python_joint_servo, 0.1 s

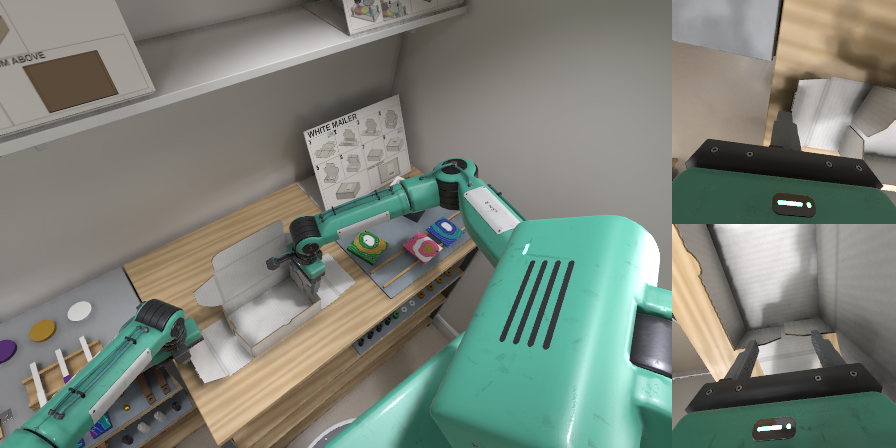R joints 76 28 -102 96 74 -73 -22, 557 -93 897, 2 -1 -100, 100 6 2, 78. L joints 67 49 -93 101 70 -74 59, 541 265 876, 0 1 -100, 7 -100 -1, 0. Torso joints 749. Base. Camera 112 205 1799, 48 -42 -77, -58 -81 8
right.servo_j([1.322, 0.492, -1.774, 1.675, 1.288, -1.281, -0.385])
right.gripper.move(0.078)
left.servo_j([1.165, 0.858, -1.622, 1.764, 1.225, -1.289, 1.033])
left.gripper.move(0.000)
torso.move(0.749)
base.move(0.000, 0.000, 0.000)

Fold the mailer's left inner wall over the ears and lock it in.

right.servo_j([1.310, 0.487, -1.780, 1.662, 1.287, -1.273, -0.390])
right.gripper.move(0.079)
left.servo_j([1.159, 0.890, -1.624, 1.760, 1.237, -1.258, 0.991])
torso.move(0.747)
